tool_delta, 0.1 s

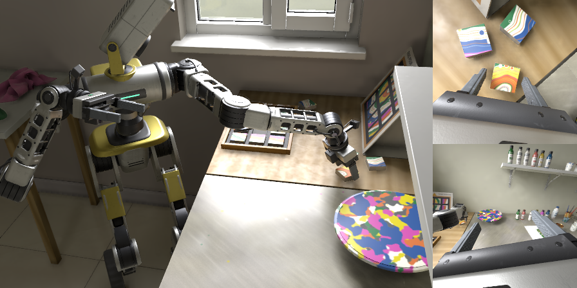R -245 545 962, 94 7 -34, -31 -31 -90, 110. L 375 922 1184, 36 92 16, 40 0 -92, 76. Base. Camera 946, -3 56 83, 100 6 0

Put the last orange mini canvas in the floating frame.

R500500500 L500500500500500500474 B500500500
